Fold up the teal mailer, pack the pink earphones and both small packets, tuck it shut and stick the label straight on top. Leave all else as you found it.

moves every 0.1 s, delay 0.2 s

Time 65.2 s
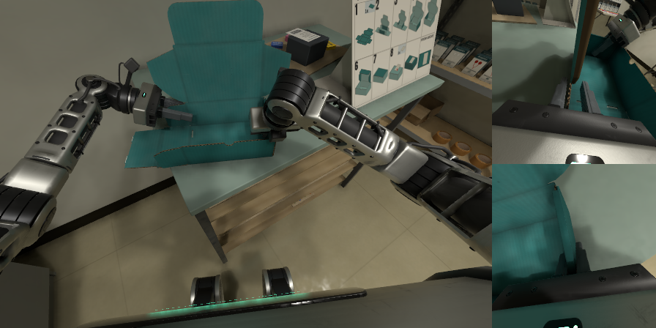C554 R516593343494587549599500511009e582573294 L465585354593536510511500401025e411572277 E494554

L481500500500500507504
L469499500499500510500
L460500501498500513500
L457499503498500514500
L461499506499500513500
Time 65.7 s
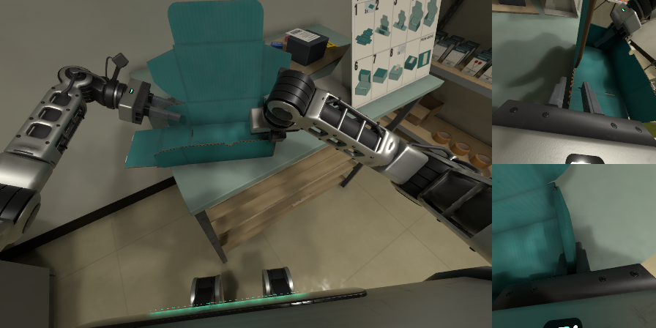C554 R516593343494587550599500511009e582573294 L455585354588546510511500401029e407569277 E494554

L475499515
L492500522500500502504
L511502520500500499500
L523504512500500496507
L522504498501500495500
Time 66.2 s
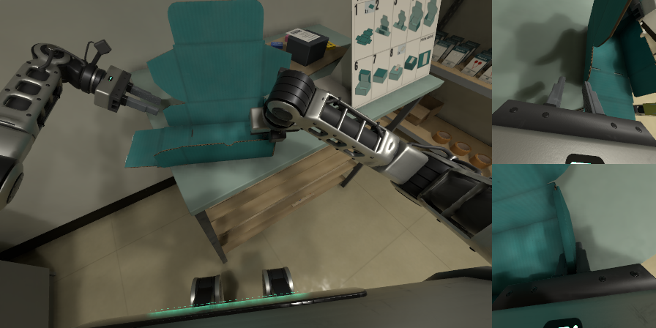C554 R516593343494587550599500511009e582573294 L442584361581558509511500401033e406557284 E494554

L517503485501499494513
L515501479501499492500
L520501478501500489506
L526501486501501488500e506523485
L529501494501501489485
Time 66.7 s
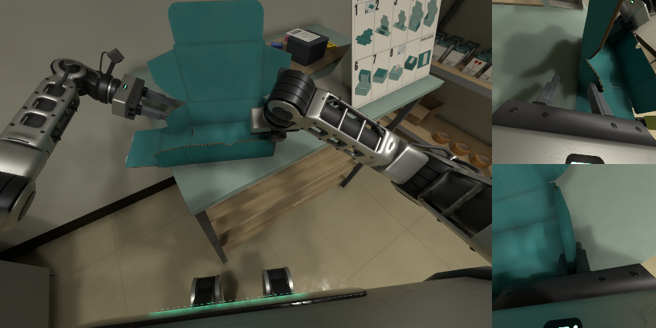C554 R516593343494587550599500512009e583573294 L453585356587548510511500401059e407564280 E494554

L528500501501500493500
L522500503501500496460
L513500503500500498464
L506501500
L504501499500500500497
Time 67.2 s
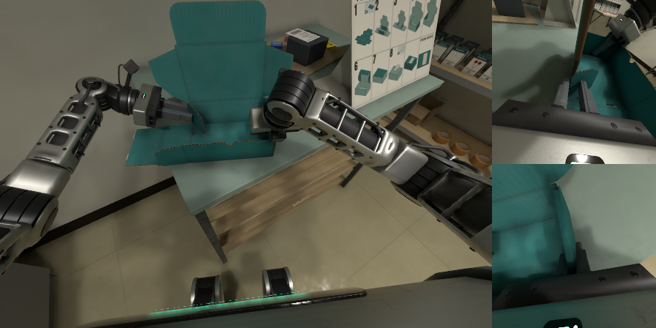C554 R517593343495587550599500511009e582573294 L465586355593534511511501401008e411573277 E494554

L503501499500500500533
hold
hold
hold
L498500500500500501500
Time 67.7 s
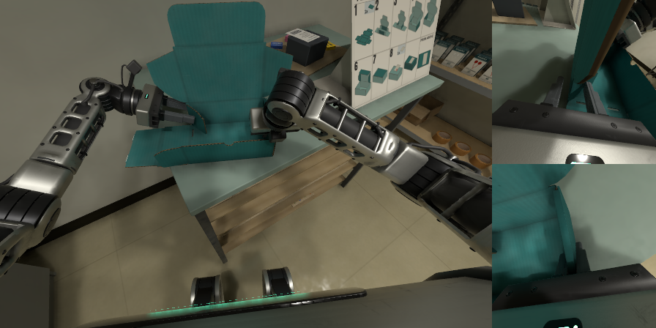C554 R516593343495587550599500511009e582573294 L467586355593534510511500401040e412573277 E494554

L490499497500500502500
L481497494500500504506
L474493485499500508500
L472488476499500512505
L479482464499500516500
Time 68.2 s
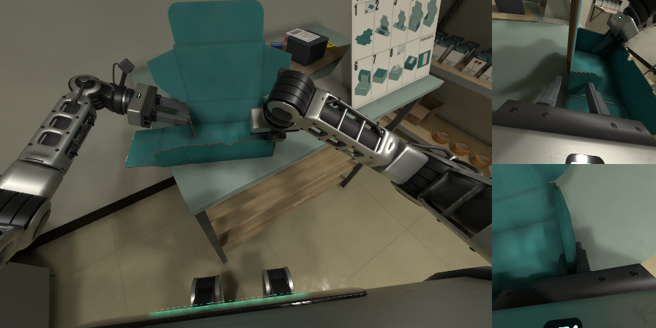C554 R516593344495586550599500511009e582573294 L461585352592539510511500401046e409572276 E494554

L487478453499500518505
L494483447499500517500e470490468
L499488445499501514505
L502494444499501511500
L503498444499500509504
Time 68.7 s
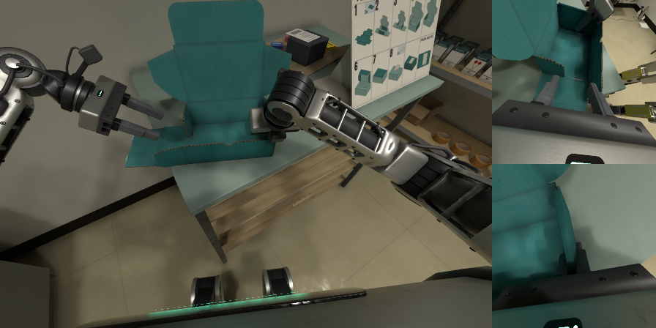C554 R516593344494586550599500511009e583573294 L453576329575565511512503401061e391567261 E494554

L504503445499500508500
L505509450499501507500
L507522468500501504500
L508533490
L504529508499500500500
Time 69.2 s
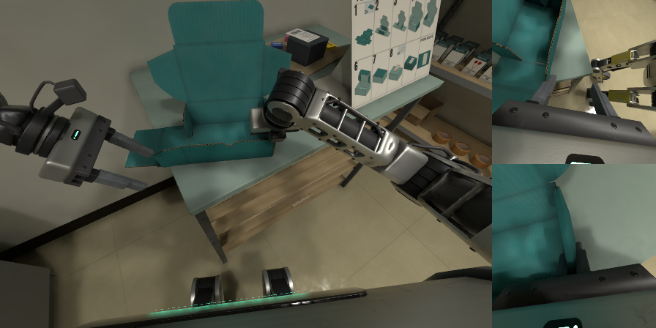C554 R516593344494586550599500511009e582573294 L455578300563577510511504401065e379558241 E494554

L499518519
L497508527
L498502531
L504500531
L512500528
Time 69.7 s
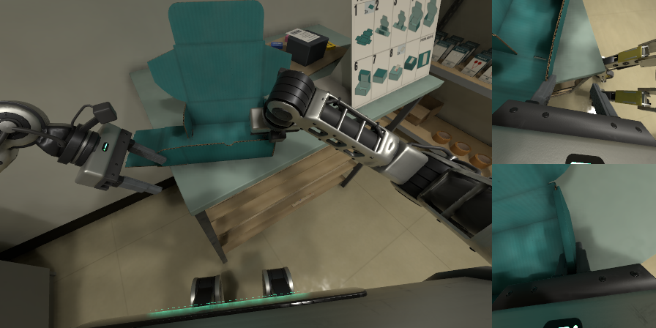C554 R516593344495587550599500511009e582573294 L456588308563577510511503401065e383564243 E494554

L521499521
L526498514
L529496507
L528495503501500500490
L526495502
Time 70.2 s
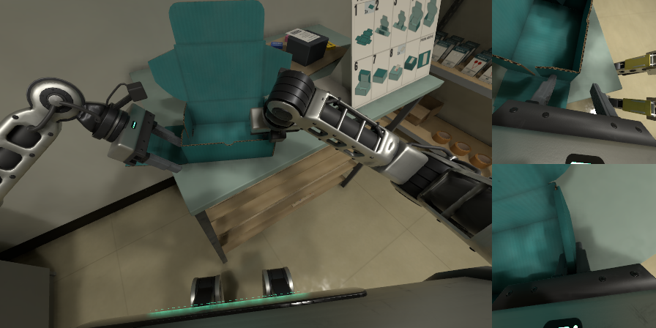C554 R516593344495587550599500511009e582573294 L465588320563577510511503401065e391569257 E494554

L521496502500500500460
L512498502500500499460
L504500501500501499484
L500500500
L500500499500500500535
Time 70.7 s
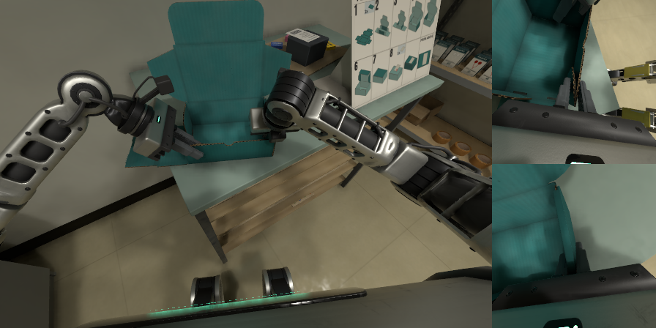C554 R516593343494586550599500511009e582573294 L476586321563577510511504401011e398572265 E494554

hold
L500500500
hold
L499500500
L492499499
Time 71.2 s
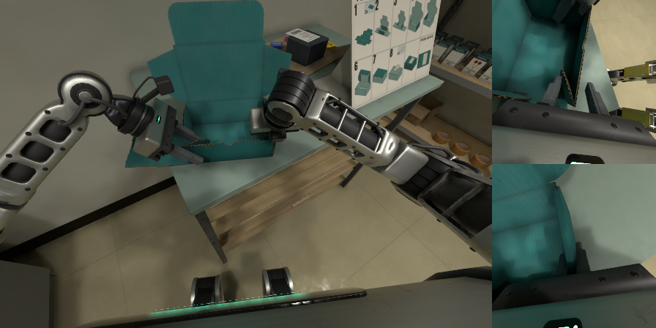C554 R516593343494586550599500511009e583573294 L476586321563577510511504401046e398572265 E494554

L482498498
L471495498
L462493497501501501492
L461493495505505503500
L466492493510509505491e483489481
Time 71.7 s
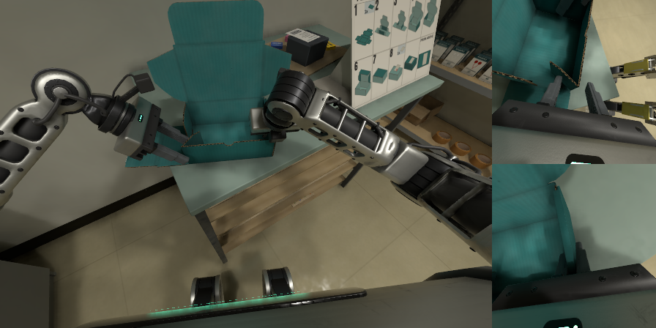C554 R516593343494586550599500511009e583573294 L466584320563577510511504401046e393569261 E494554

L472492493514512506500
L477492494515512507495
L483493495512510506500
L490496497507507504500
L495498498504504502500
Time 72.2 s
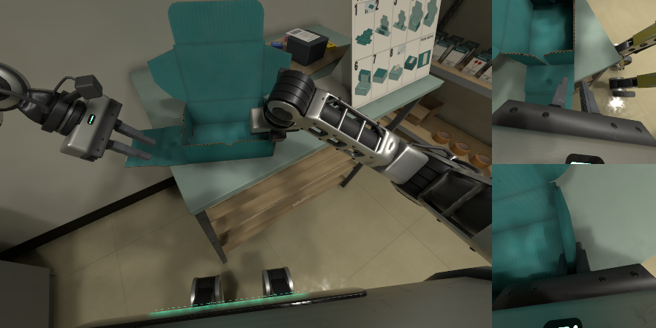C554 R516593344494587550599500511009e583573294 L449579317557580516491526404024e384562251 E494554

hold
hold
hold
R501500500500500502500 L497500499503503502503
R501500500500500505500 L494500498508506504491
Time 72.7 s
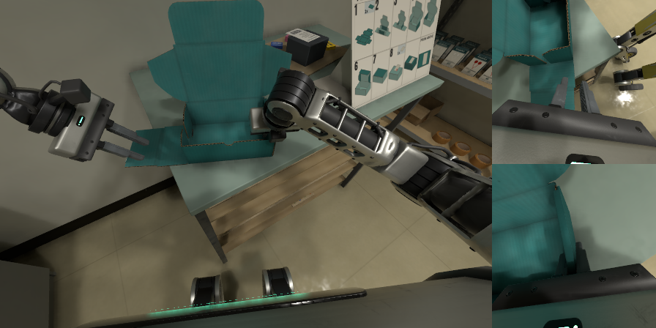C554 R516593344494587550599500511009e582573294 L447579316556581518485531406024e382560248 E494554

R501500500500500508500 L490500496512510505500
R501500500500500509500 L487500494516514507487
R501500500500500509500 L486500493519516509500
R501500500500500507500 L485500493520517510493
R501501500500500504500 L485501493520516509500
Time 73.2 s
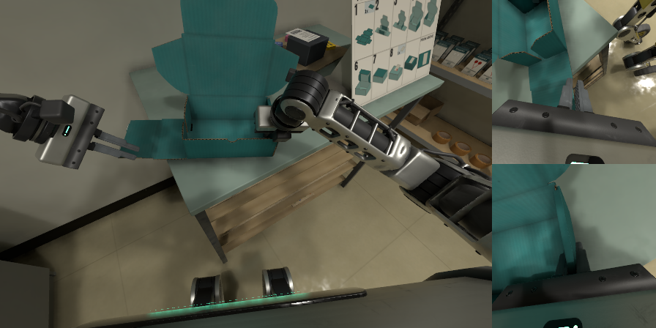C554 R517593343484586549599512511009e586574291 L442579313552581526465548419007e379557242 E494554

L486503494519515508500
L491512496515513507500e495481479
L495523498511510506500e499494486
L496529500509508504500
L497528503508507504500
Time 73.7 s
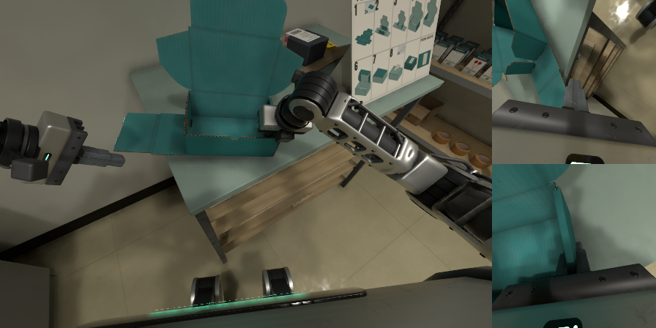C554 R517593343480585549598517511009e589575289 L436583311549578539438562452000e374545227 E494554

L498519513505504502500
L499509522502501501500
L499503527
L500499526
R500501500501500499500 L506489518
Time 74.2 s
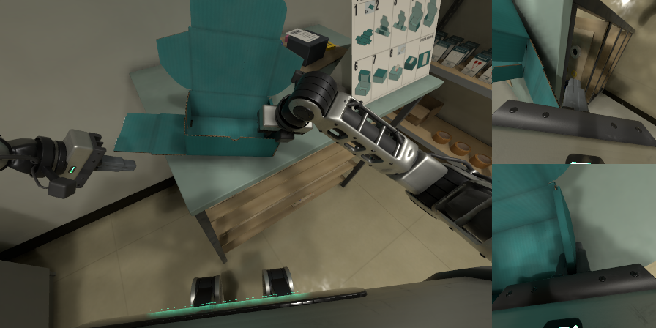C554 R517593343480585549598517511009e589575289 L435593317548576543432563464000e376554228 E494554

R498501500501498498500 L513479510500500501500
R497501499501497496500 L521474508501501504500
R496501499501497493500 L527472511502503508514
R496501499502496492500 L526476513503504514506
R497501499502497491500 L521482514505505520500
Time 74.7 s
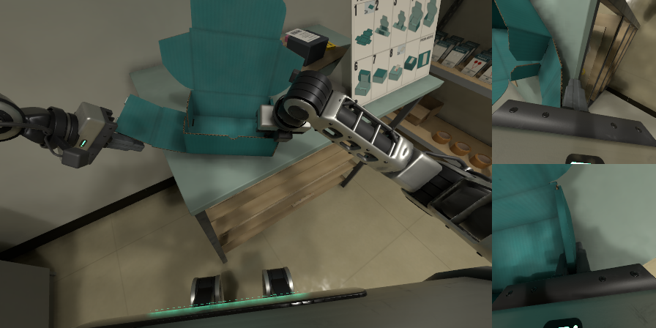C554 R517593344485586549599512508009e587575290 L441584325545578543428561465000e380561240 E494554

R499501500501499493500 L517485515505506522506
R500501500501499495500 L515486516505507522515
L512487517506507522500
L510489517506506522509
L508491516505506520500
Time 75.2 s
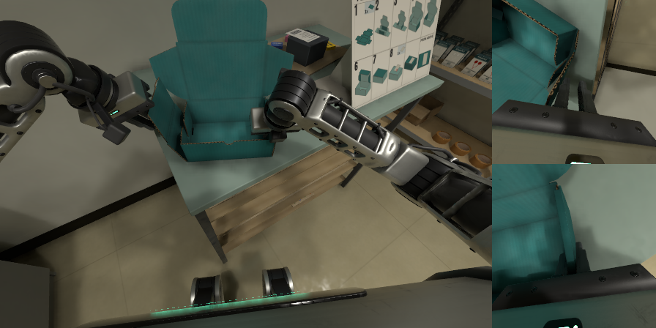C554 R516593343494587550599501511009e583573294 L452574334519587547407531479016e391561266 E494554

L507492515504505518500
L509490512503503512500e514481522
L514489509501502507515e510478519
L516493506e508480515
L516500504500500500522e507488510
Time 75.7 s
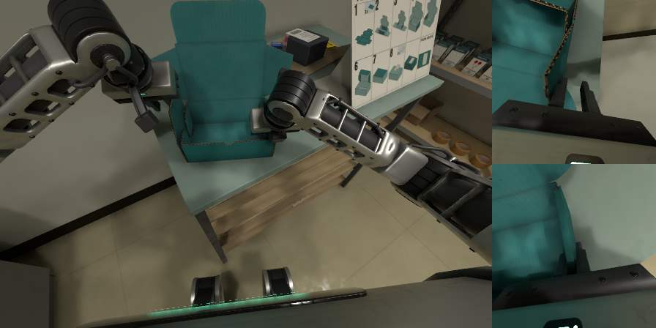C554 R516593343494587550599500511009e583573294 L457569342495585553401501489039e400553282 E494554

R499501500 L517509503501500499500e508498507
L517517502501501499515
L514521501
L509521501500500499497
L505519501
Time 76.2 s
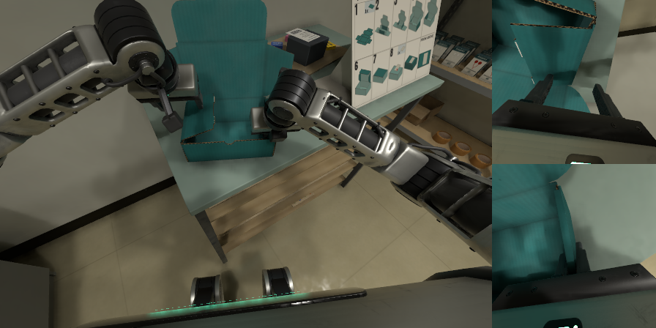C554 R517593343495587549599500511009e583573294 L465572344494584553401499490076e405548287 E494554

L502518501499500499492
L500517500
L498517499500500500489
L498517499
L497515500500500500487
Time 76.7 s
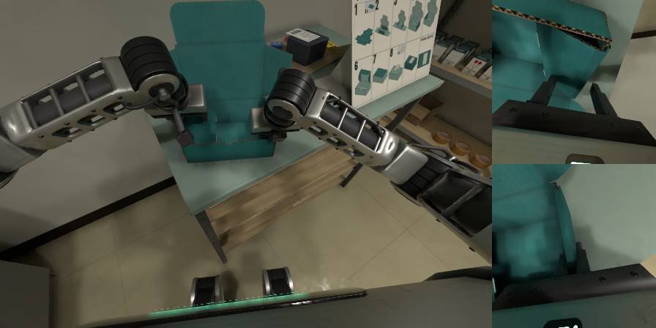C554 R517593343495587549599500511009e582573294 L467582344495584553401501490054e406552286 E494554

L495514500
L494514499499500501487
L494514499497500501500
L493513499495500500472
L494509499
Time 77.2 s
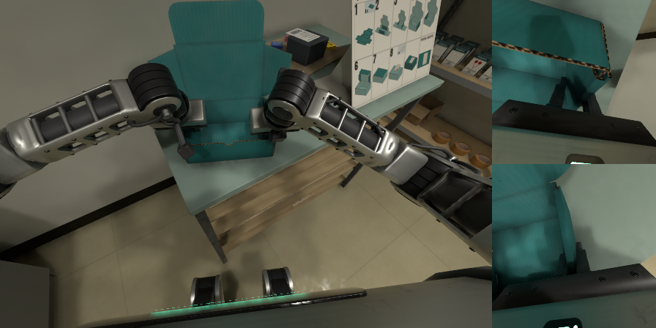C554 R516593343494587549599500511009e582573294 L465589343495585553401500490028e404556284 E494554

L492509499
L497510499
L496511499499500501497
L496514500500500501500
L496517501501500501500
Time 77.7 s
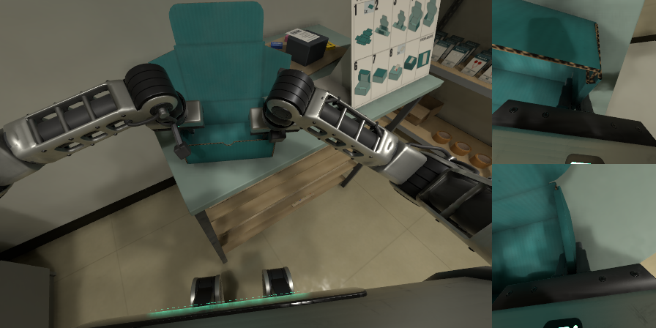C554 R516594343495587549599500511009e582573294 L463590343495586550401500490009e403556283 E494554

L497520501501500500509
L496522500
L496514501
L496516501
hold
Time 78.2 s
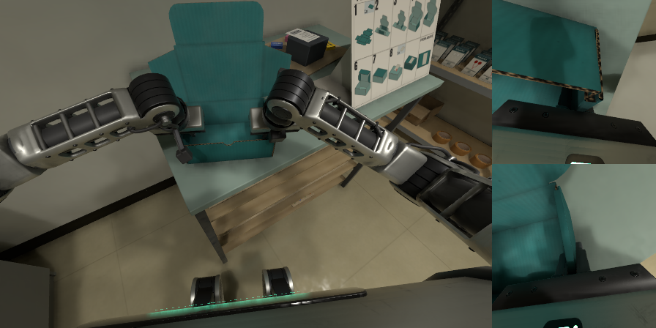C554 R516594343495587549599500511009e582573294 L463593344495586551401501490010e403557282 E494554

hold
hold
R500501501500500500500 L500501501500500500500
hold
R500501501
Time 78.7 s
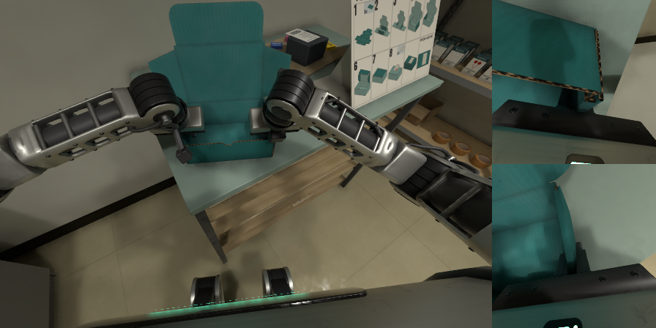C554 R516594343495587549599500511009e582573294 L463594343495587550401500490010e403557282 E494554

hold
R500500500 L500500500500500500500
hold
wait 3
R500500500500500500519 L500500501500500500518
hold
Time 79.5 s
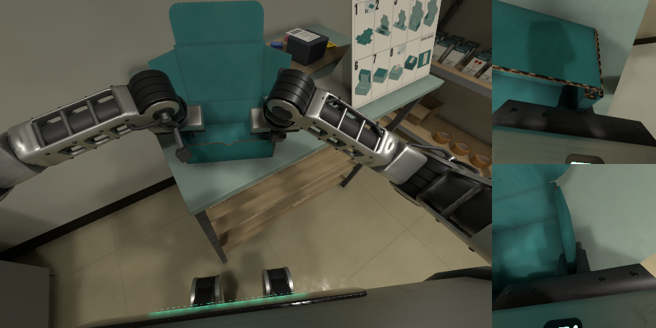C554 R516593343495587549599500511009e582573294 L463593343495587549401501490009e403556282 E494554

hold
hold
R500495502502500500500 L500500499502500500500
R500486503504500500500 L499498495504500501500
R500475500501500500504 L500486489502500501503
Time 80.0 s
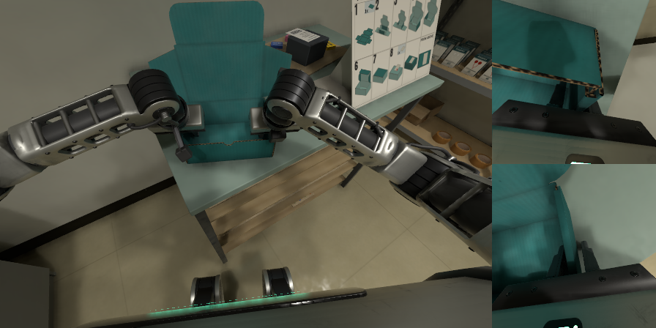C554 R516593343495587549599500511028e582573294 L463593343495587549401501490027e403556282 E494554

R500466494497500500500e496482516 L502468484499500500500
R502463488492501500505e499470521 L500456481495498499505
R506465486488503501500e502466520 L496454479490496497500e498473509
R510473488485508505503e509469513 L482459481490489494507e485463500
R516483493484514510500e519474504 L462469483494478490500e469469481
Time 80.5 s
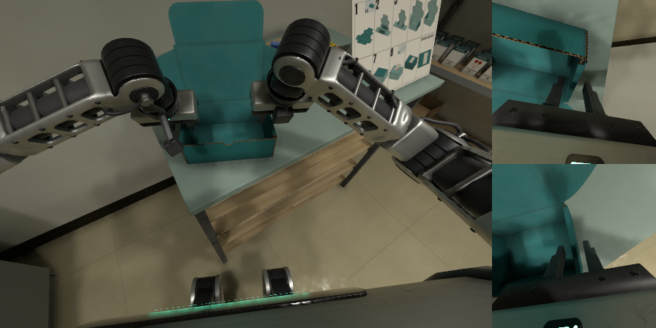C554 R517577340495590544600501510035e581565301 L463578335495588547401501488035e402552283 E494554

R519490496483518513503e527477497 L450478484498470486507
R519492496483519514500e530477493 L447483486499467485500
R519491496483519513503e532476490 L449486489499466486504
R519490496482519513500e530476488 L452489493500466487500
R519489496482519514503e528483485 L453492497500466487505
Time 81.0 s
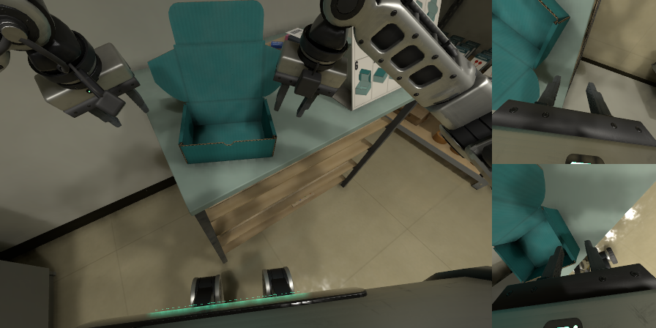C554 R526568336484597518595520477044e592550302 L440564327496592538420520443054e387540272 E494554

R518489496483519514500 L453493499500466487500
R517490497484518513500 L454493500500466487504
R516491498485516512500 L454494500501466487500
R513492498488513509503 L455494500501466488504
R510494498491510506500 L456494499500466488500
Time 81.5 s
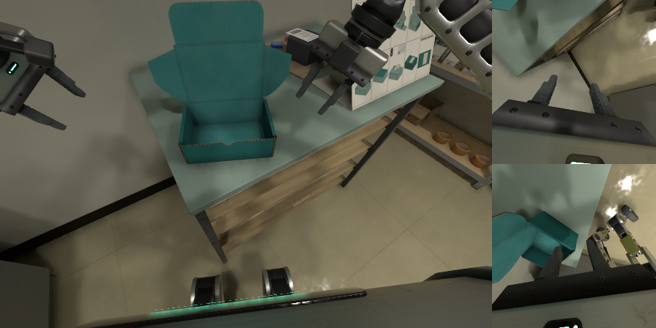C554 R536562335461592496573528438047e606543295 L415559325496593536479534408063e377537254 E494554

R506497499494506504500 L455494499500466487504
R503499500 L453494499501466487500
L451494500502466488504
L450495500501466488500
L449496501501466488504
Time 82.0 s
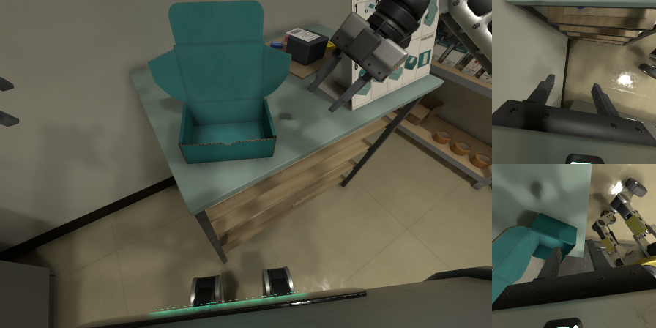C554 R540560334453588491562526426050e610543291 L389556325496594534548532418075e373534243 E494554

L449496501502466488500
L449497501502466488503
L449497501501467489500
L452497501501469490503
L458496501501472491500
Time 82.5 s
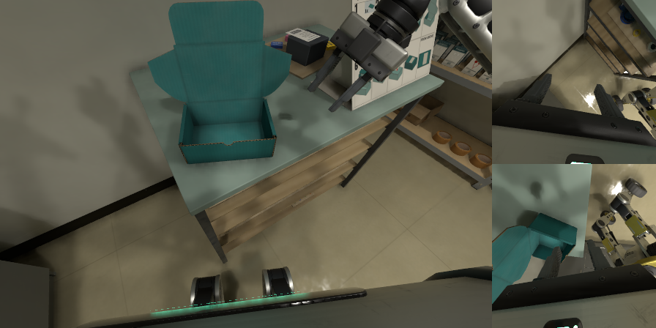C554 R540560334453588491562526426050e610543291 L360554325497594534593515467082e373532241 E494554

L468495500501479493500
L480496500501486495500
L489498501500491498500
L494499501500496500500
L498499501500499500504
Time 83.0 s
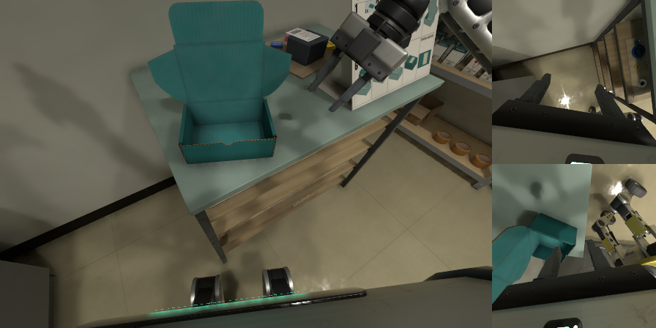C554 R540560334453588491562526426050e610543291 L342552325497594534600500508085e374531248 E494554

hold
L500500500500500500497
L500501500
hold
hold
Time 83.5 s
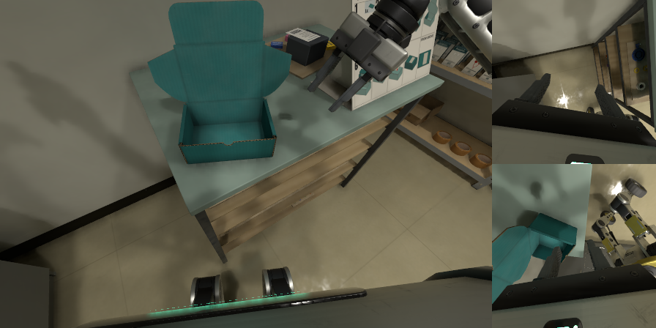C554 R540560334453588491562526426050e610543291 L341551325497594534599500511086e375531250 E494554

hold
R500498500 L500498500
R500494500e501493499 L500493500e499492498
R500487500e501486499 L500487500e499484497
R500481499e501481499 L500480500e500480499
R500476500e500479500 L500476500e500479501
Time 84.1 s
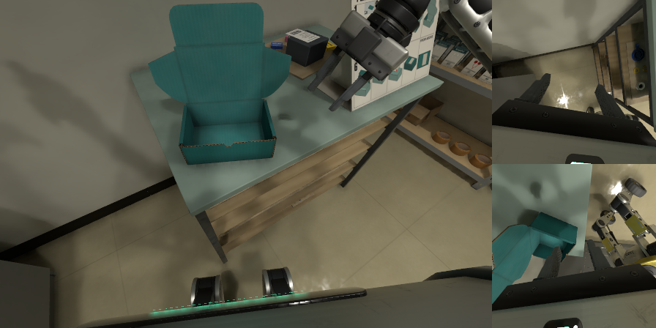C555 R540560334453588491562526426050e610544291 L341551325497594534599500510086e375532249 E494554

R500475500e499478501 L500475500e500478502
R500476500e500478500 L500477500e500479501
R500479500e500479500 L500479500e500479500
R500480500e501480499 L500481500e500480499
R500479500e500480500 L500479500e500480500
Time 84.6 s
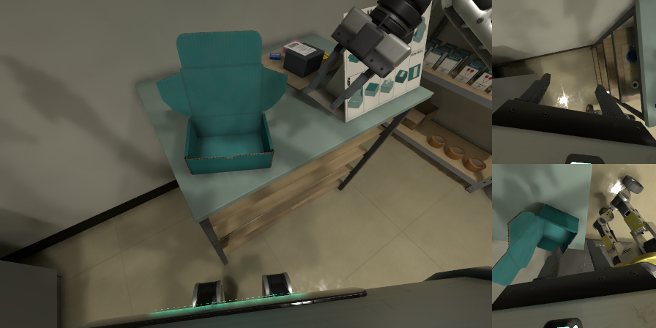C554 R540558334453588491562526426050e609544291 L341550325497594534599500511086e375531250 E494554

R500480500e500480500 L500479500e500480500
R499482500e501481499 L500481500e500481499
R500482500e501481499 L500482500e500481499
R500480500e500481500 L500481500e500481499
R500481500e500481500 L500481500e500481500
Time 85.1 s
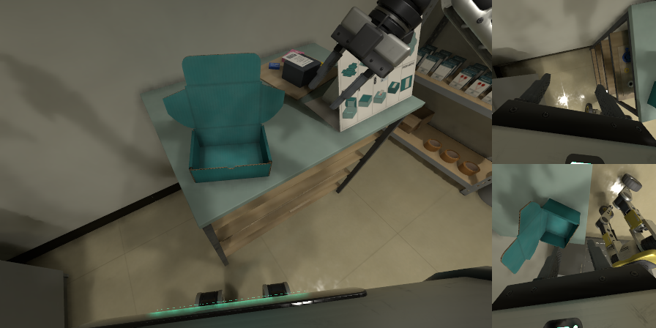C554 R540559334453588491562526426050e609544291 L341550325497594534599500511086e375531250 E494554

R500485500e501483498 L500485500e499483498
R500491500e501487497 L500492500e499488496
hold
hold
hold
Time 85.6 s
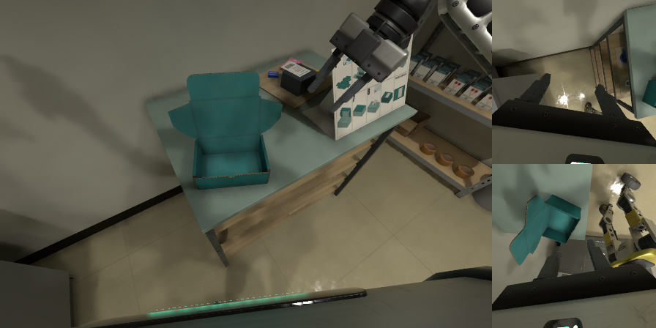C554 R540561334453588491562526426050e610544291 L341552325497594534599500511086e375532249 E494554

hold
hold
hold
Le498494496
Le498491494
Re501499500 Le498491495
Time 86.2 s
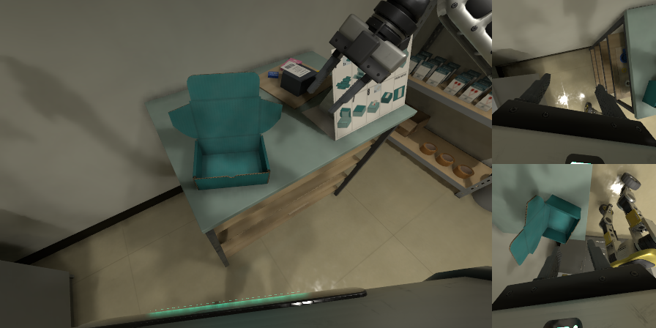C554 R540561334453588491562526426050e610544290 L342552325497594534599500510086e375531249 E494554

R500500500 Le500491496
Le500491495
hold
Le500492497
hold
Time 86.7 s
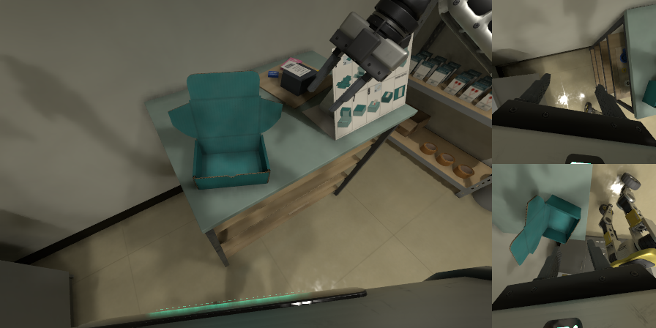C554 R540560334453588491562526426050e610543290 L341552325496594534599500511086e374526246 E494554

L500499500e501492495
Le500491497
Le500491498
hold
hold
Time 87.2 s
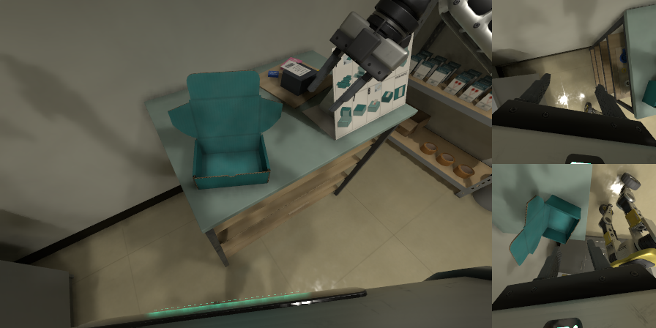C554 R540560334453588491562526426050e610543291 L341551325497594534599500511086e374522245 E494554

hold
E507499
E529495
E560489
E593483
E620478
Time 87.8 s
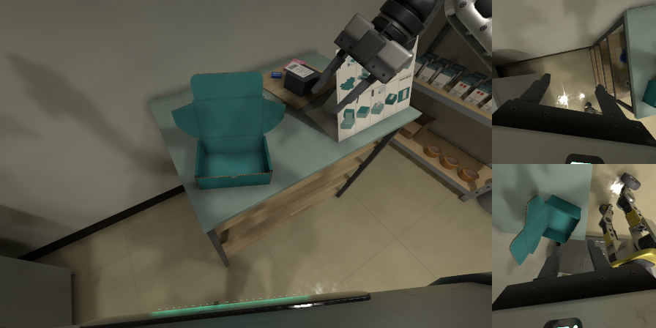C554 R544560332452588493559526424050e612543286 L345552331498594534600500507086e374520249 E496554

E636475
E639475
E629477
E606481
E574487
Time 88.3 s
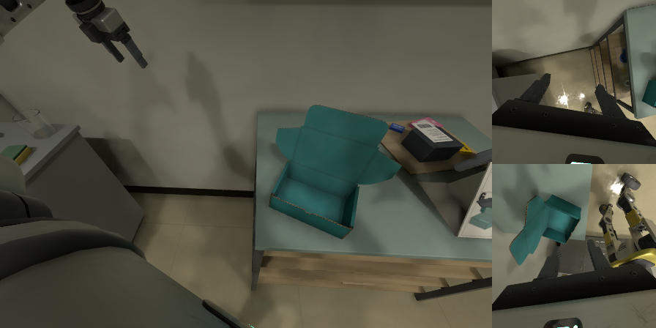C548 R595562287457588522504526403050e623545210 L433554403518594529585500447086e409523319 E532547

hold
hold
hold
hold
hold
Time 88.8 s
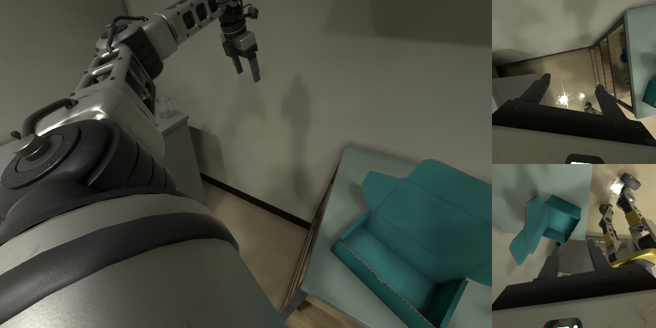C544 R609564246469588537466526410050e606547164 L505555415528594519558500418086e450524347 E555543

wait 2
B500500498
B500500493
B500500484
B500500475
R501500499 L501500500 B500500467
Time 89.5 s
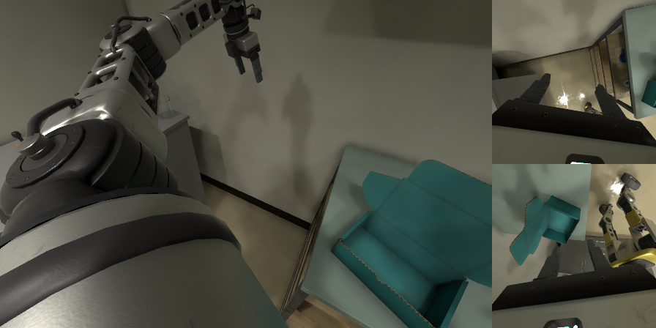C544 R609564245469588537465526410050e606547164 L506555415528594519557500418086e450524347 E555543

L501500500 B500500459
R500500499 L501500500e499496499 B500500451
B500500444
L502499499 B500500439
B500500434
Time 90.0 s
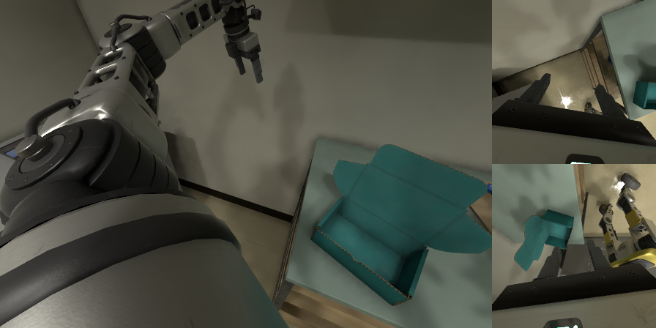C544 R610564245469588537465526410050e607547166 L506556415528594519557500418086e448524347 E555543

B500500429
B500500425
R500500499 B500500422
R500500499500501500500 B500500421
B500500420
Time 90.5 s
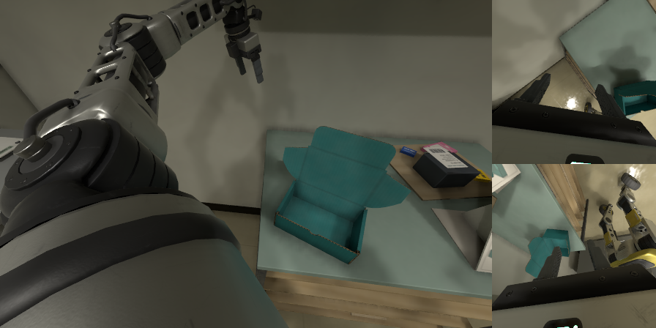C544 R610564245469588537465526410050e607547166 L507556415528594519557500418086e447523346 E555543

L500500500 B500500420
B500500422
B500500424
B500500427
B500500432
